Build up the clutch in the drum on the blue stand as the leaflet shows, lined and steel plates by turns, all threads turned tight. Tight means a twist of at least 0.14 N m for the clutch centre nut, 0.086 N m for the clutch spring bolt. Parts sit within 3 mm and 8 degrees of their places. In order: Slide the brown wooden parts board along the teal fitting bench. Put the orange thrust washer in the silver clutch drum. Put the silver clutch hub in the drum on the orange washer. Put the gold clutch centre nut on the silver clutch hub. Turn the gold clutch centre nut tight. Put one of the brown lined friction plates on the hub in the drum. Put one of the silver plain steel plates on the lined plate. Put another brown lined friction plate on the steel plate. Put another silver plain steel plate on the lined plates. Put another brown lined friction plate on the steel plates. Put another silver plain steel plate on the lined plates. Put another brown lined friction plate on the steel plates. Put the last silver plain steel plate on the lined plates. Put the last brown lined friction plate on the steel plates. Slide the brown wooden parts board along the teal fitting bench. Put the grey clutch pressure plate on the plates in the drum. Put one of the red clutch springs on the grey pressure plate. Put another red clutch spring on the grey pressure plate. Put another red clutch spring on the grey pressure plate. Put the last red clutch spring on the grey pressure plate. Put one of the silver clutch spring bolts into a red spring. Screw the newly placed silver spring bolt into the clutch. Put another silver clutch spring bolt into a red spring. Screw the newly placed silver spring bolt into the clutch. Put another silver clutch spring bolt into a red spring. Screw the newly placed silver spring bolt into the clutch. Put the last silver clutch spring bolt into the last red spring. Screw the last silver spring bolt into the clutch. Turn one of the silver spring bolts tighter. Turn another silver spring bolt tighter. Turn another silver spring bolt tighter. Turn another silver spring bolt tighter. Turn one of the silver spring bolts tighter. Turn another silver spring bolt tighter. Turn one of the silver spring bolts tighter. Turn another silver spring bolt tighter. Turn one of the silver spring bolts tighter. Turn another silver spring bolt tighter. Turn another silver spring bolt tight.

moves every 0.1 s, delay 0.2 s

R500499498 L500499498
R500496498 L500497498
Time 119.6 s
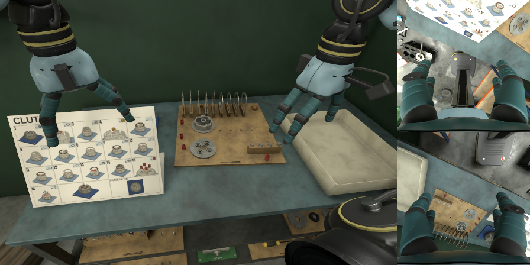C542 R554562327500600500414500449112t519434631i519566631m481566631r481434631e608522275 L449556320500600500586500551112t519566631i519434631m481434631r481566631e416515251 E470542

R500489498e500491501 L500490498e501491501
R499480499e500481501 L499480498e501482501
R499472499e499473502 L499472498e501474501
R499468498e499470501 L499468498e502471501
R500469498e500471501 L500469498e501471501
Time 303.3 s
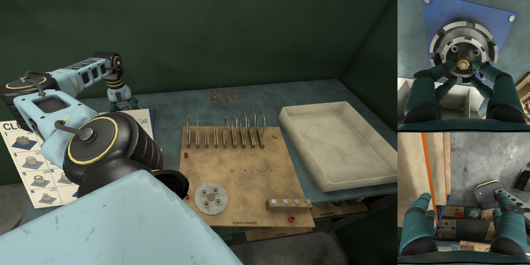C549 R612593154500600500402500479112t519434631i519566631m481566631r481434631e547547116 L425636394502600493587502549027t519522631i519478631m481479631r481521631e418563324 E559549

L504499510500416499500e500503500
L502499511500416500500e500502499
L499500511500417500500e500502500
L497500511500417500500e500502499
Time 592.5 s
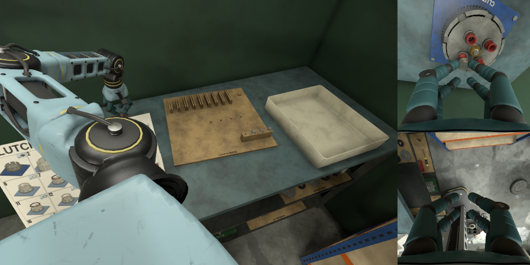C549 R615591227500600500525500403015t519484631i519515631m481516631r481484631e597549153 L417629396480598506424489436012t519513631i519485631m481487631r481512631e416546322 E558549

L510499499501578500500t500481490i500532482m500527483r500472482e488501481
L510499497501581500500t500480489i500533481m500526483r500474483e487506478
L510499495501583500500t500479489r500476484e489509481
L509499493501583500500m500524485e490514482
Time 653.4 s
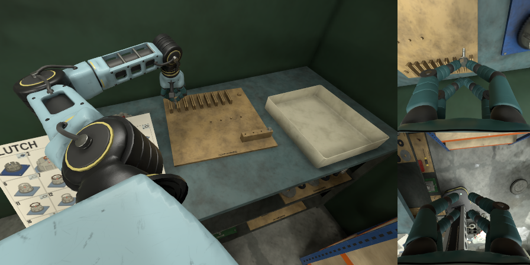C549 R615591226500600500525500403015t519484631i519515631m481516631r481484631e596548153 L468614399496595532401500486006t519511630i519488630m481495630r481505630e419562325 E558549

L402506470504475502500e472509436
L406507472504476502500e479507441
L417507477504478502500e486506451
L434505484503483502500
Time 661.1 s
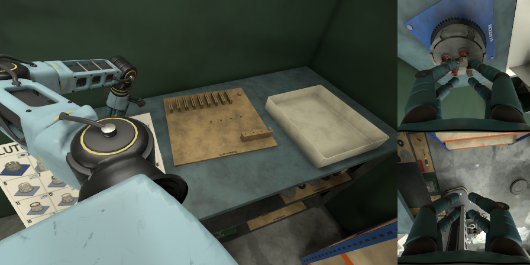C549 R616591227500600500525500403015t519484631i519515631m481516631r481484631e597548153 L419628383461592500494498400021t519519632i519481631m481482631r481518631e413549317 E558549

Lr500501500
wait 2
L500500496500476499500
L501500494500451499500e511509519
L502500493500430500500e515512525
L503500493499421500500e517514524
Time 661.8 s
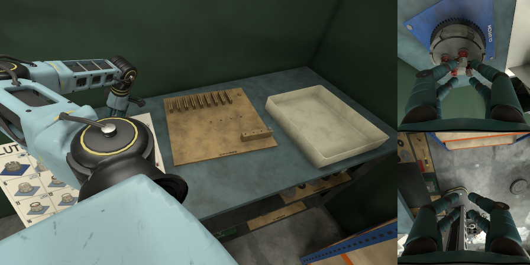C549 R616591227500600500525500403015t519484631i519515631m481516631r481484631e597548154 L419628383462592496505498400021t519519632i519481631m481482631r481519631e414549320 E558549

L505499493499418500500e515514521
L506498494500418500500e511512515
L507498495500418500500e506511507
L507498496500417500500e500509499
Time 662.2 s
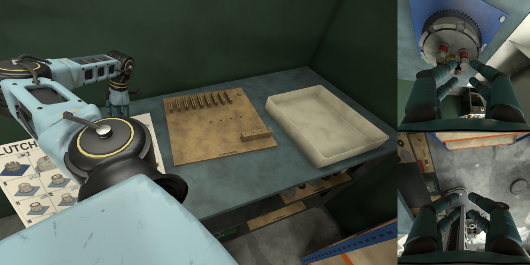C549 R615591227500600500525500403015t519484631i519515631m481516631r481484631e597548153 L420628380478592469577497436021t519519632i519481631m481482631r481519631e419554326 E558549

L508499498500417500500e495508494
L508499500499417500500e489509483
L507499502499417500500e484509474
L506499503500417500500
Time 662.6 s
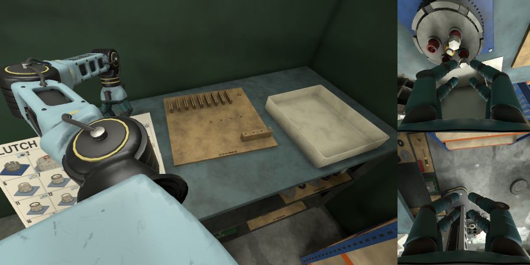C549 R615590226500600500525500403015t519484631i519515631m481516631r481484631e597548153 L424628379510592463598497519021t519519632i519481631m481482631r481519631e418556325 E558549

L505498504500417499500
L503499505500416499500e477501455
L501498506500416499500e478498450
L500498506500416499500e481493450
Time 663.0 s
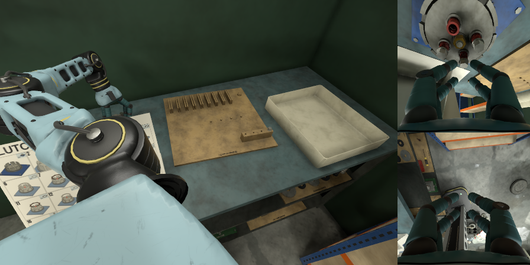C549 R616591227500600500525500403015t519484631i519515631m481516631r481484631e597548153 L426628381534593484548498588021t519519632i519481631m481482631r481519631e412558314 E558549

L498498506501417499500e485486456
Re500499499 L497497506502417499500e491465468
L496497506502417499500
L495498504502417499500
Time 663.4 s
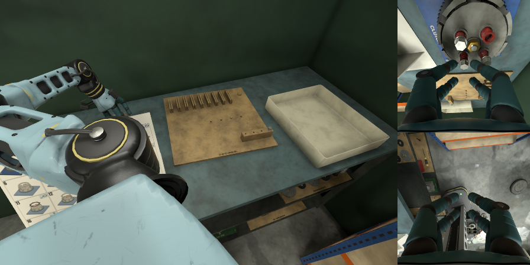C549 R616591227500600500525500403015t519484631i519515631m481516631r481484631e597548153 L426629384533593516461498592021t519519632i519481631m481482631r481519631e407554301 E558549

L496497503502419499500
L496498501502422498500t499495499i500504500m500503500r500497500e525436532
L497500499502422498500t499494499i500505500m500505500r500495500e526454536
L496501497502422498500t500494500i500506500
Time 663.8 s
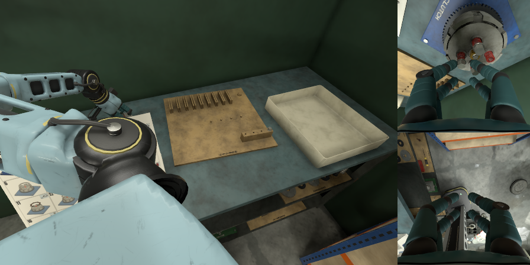C549 R616590227501600500525500403015t519484631i519515631m481516631r481484631e597548154 L423627387506593537404495528021t519519632i519481631m481482631r481519631e410534304 E558549

L496501497502438499500t500495500i500500499m500505500r500495500
L496499499t501500500i500498500m500505500r500495500
L499499500501501500500t500493497i500511496m500509496r500491496
L503499500500537500500t500485492i500525489m500521489r500479489
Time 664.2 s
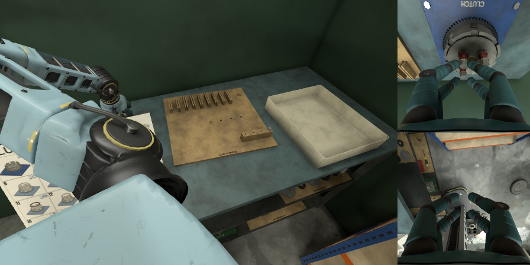C549 R615591227500600500525500403015t519484631i519515631m481516631r481484631e597548153 L421628386480592533411497455012t519513632i519485631m481487631r481513631e415528312 E558549

L505499499500560500500t500479488i500533481m500528482r500472482e489504479
L506499499501570500500t500480489i500529483m500522486r500478486e481519470
L506498498501574500500t500480490i500529483e476538466
L506498496501577499500t500480490i500530482m500522486r500478486e477554471
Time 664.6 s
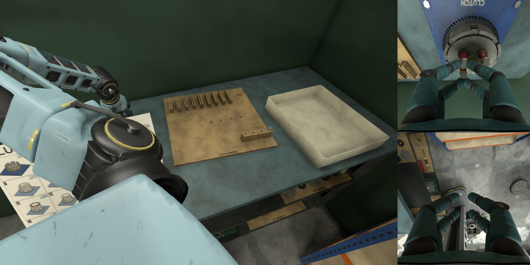C549 R616591227500600500525500403015t519484631i519515631m481516631r481484631e597548153 L423628386492593537401497487007t519511630i519488630m481495628r481505628e413529307 E558549

L506499495501581499500i500531481e483560480
L505499493501583498500e492555498
L505499492501584498500e500546514
L503499491501585498500e508536529
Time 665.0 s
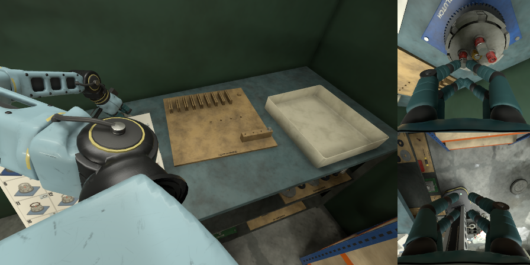C549 R615591227500600500525500403015t519484631i519515631m481516631r481484631e597548153 L425628386521593530422497563006t519511630i519488630m481495628r481505628e407545301 E558549

L501499491500585499500i500530482e514525540
L499499490500584499500e518516544
Re500498500 L498499491500584499500m500521487r500479487
L496499491500583499500
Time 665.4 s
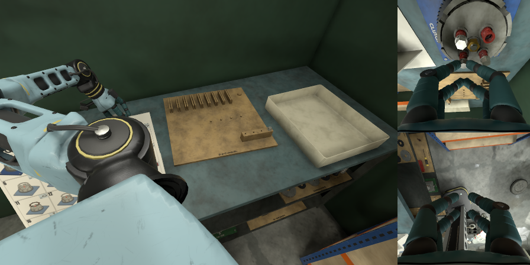C549 R616590227500600500525500403015t519484631i519515631m481516631r481484631e597548153 L426628383538593502501498600006t519511630i519488630m481495628r481505628e410555311 E558549

L494499492500584500500e524499539
L493499494500583500500e522498533
L492499495500583500500t499481490i500529483e518495526
L492499497500583500500e512494516
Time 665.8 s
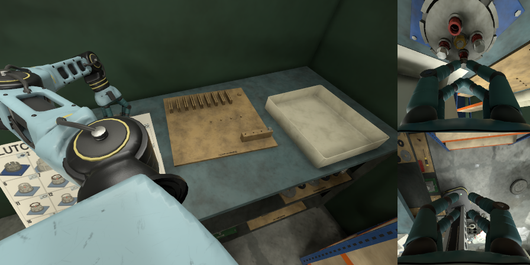C549 R615591226500600500525500403015t519484631i519515631m481516631r481484631e597548153 L425628380526592472578497562006t519511630i519488630m481495628r481505628e417555323 E558549

L492499499499584500500e507492508
L492499500499584500500e500492501
L493499502499584501500e495491493
L493499503500583500500
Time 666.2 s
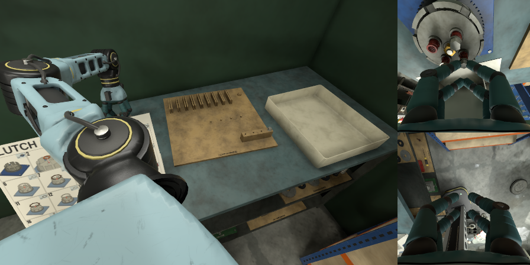C549 R615590226500600500525500403015t519484631i519515631m481516631r481484631e596548153 L422628379494592462598497478007t518511630i519488630m481495628r481505628e419553327 E558549

L495499504500582500500
L496499505500581500500e485487478
L498499505500568500500t500490496i500516493m500511494r500489494e486490478
L499499503500547500500t500501500i500501500m500500499r500501500
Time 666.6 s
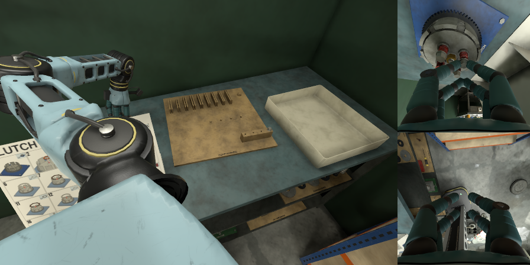C549 R615591226500600500525500403015t519484631i519515631m481516631r481484631e596548153 L419628382465592485535498406006t518511630i519488630m481495628r481505628e416549322 E558549

L499499501500525500500t500502500i500498500m500498500r500502500
Lt500504500i500496500m500496500r500504500
Lt500504500i500497499m500496500r500503500
Lm500497500r500503500
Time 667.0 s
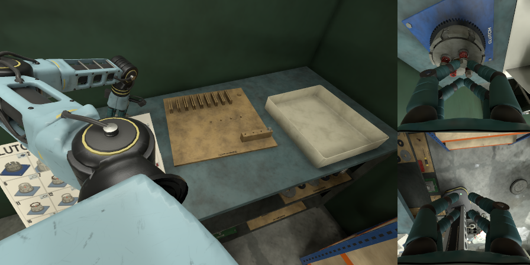C549 R615591227500600500525500403015t519484631i519515631m481516631r481484631e597548153 L419628383461592499496497400011t519513630i519486631m481493628r481508628e413547318 E558549

Lm500496501r500504501
Lt500501500i500498500m500494502r500506502
Lt500501501i500498501m500493503r500506503
L500499497500487500500t500501501r500506502
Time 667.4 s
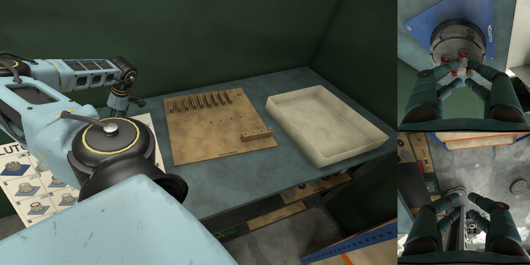C549 R616591227500600500525500403015t519484631i519515631m481516631r481484631e597548153 L419628383461592500494497400017t519517630i519484630m481489628r481511628e414547318 E558549

L500499495500463500500m500496502
L501499493500441500500t500501500e513510521
L502500493500426500500m500498500e515514523
L503500493500420500500e515514521
